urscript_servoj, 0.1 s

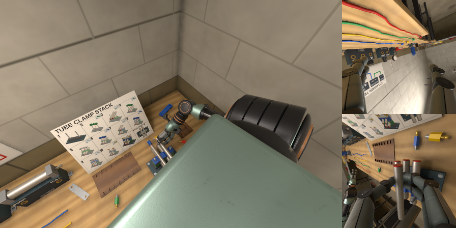R joints -19 39 104 80 -71 97, 354 -254 134, 13 67 -73, -10 -72 -68, 12, tips 0 -15 145, 12 14 146, -12 14 147. L joints -42 21 104 -73 -51 5, 302 501 134, 63 72 -29, -65 69 30, 126, tips 0 75 145, 12 -74 147, -12 -74 147. Torso joints 932. Base. Head -47 54. Camera 101 -54 824, 40 -43 -81, -73 -68 0
servoj([-0.3339, 0.6752, 1.8073, 1.3893, -1.2353, 1.6849]) # right
rq_move(230) # right
set_thumb([0.000, -0.015, 0.145]) # right
set_index([0.012, 0.014, 0.146]) # right
set_middle([-0.012, 0.014, 0.147]) # right
servoj([-0.7340, 0.3593, 1.8179, -1.2823, -0.8905, 0.0910]) # left
rq_move(0) # left
set_thumb([0.000, 0.075, 0.145]) # left
set_index([0.012, -0.074, 0.147]) # left
set_middle([-0.012, -0.074, 0.147]) # left
set_torso([0.932])
set_base([0.000, 0.000, 0.0000])
set_head([-0.8243, 0.9433])

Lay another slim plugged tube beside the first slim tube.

servoj([-0.3172, 0.6376, 1.7548, 1.3856, -1.2564, 1.6514]) # right
rq_move(255) # right
set_thumb([0.000, 0.013, 0.130]) # right
set_index([0.012, -0.008, 0.136]) # right
set_middle([-0.012, -0.008, 0.136]) # right
servoj([-0.7340, 0.3588, 1.8172, -1.2841, -0.8905, 0.0925]) # left
